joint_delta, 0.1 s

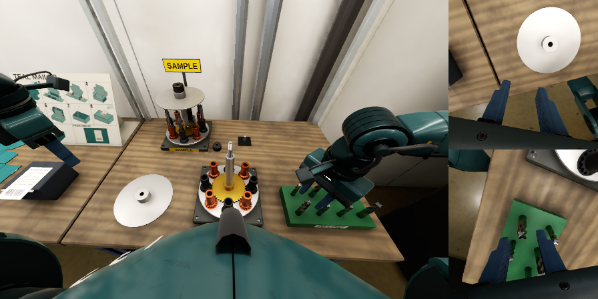R joints 120 60 -121 141 -83 76 -48, 293 -210 134, 0 0 -100, 83 56 0, 36. L joints 142 86 -122 124 -76 105 9, 319 371 230, 0 -1 -100, -50 -87 0, 36. Torso joints 408. Base. Camera 110 3 487, 69 3 -72, 4 -100 0

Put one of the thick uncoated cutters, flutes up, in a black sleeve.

R484499492502478490501494 L500499500500500500500500 B500500500
